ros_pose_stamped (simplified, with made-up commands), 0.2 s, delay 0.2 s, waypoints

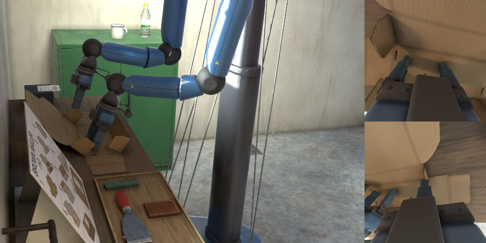R 477 -209 85, 31 7 -95, -15 -98 -12, 0. L 477 -9 19, 38 -6 -92, -15 -99 0, 80. Base. Camera 943 1462 708, -45 -81 -37, -88 46 6
right_pose: {position: {x: 0.4765, y: -0.2092, z: 0.0850}, orientation: {x: -0.983, y: 0.082, z: -0.155, w: 0.049}}
right_gripper: {position: 0.0000}
left_pose: {position: {x: 0.4773, y: -0.0087, z: 0.0190}, orientation: {x: 0.978, y: -0.071, z: 0.194, w: 0.015}}
left_gripper: {position: 0.0798}
base: {forward: 0.0000, left: 0.0000, turn_left: 0.000}

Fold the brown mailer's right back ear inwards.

right_pose: {position: {x: 0.4515, y: -0.2060, z: 0.0706}, orientation: {x: -0.984, y: 0.082, z: -0.150, w: 0.050}}
left_pose: {position: {x: 0.4775, y: -0.0088, z: 0.0067}, orientation: {x: 0.979, y: -0.075, z: 0.191, w: 0.020}}
left_gripper: {position: 0.0799}
base: {forward: -0.0002, left: -0.0002, turn_left: 0.000}
